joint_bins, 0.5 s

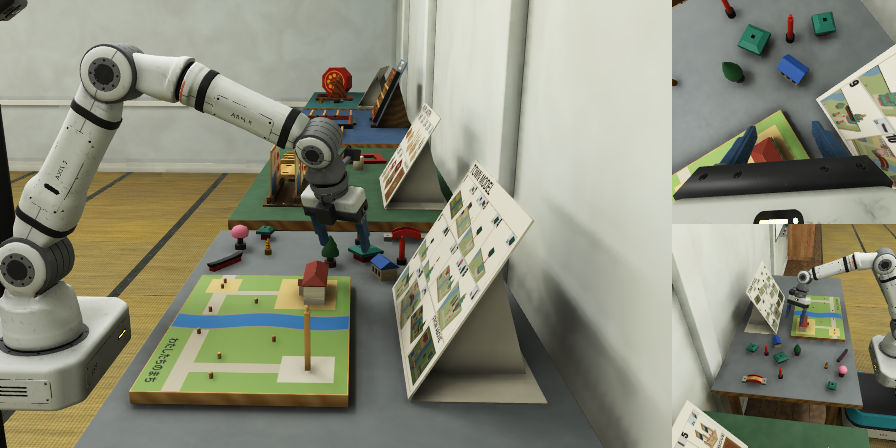R joints 5 24 90 27 60 -82, 649 34 109, 19 38 -91, 90 -44 0, 78. Torso joints 285. Base. Camera 673 -1194 495, -3 96 -28, 100 3 0

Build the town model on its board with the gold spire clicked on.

102 135 120 105 91 234 182 128 128 128 128
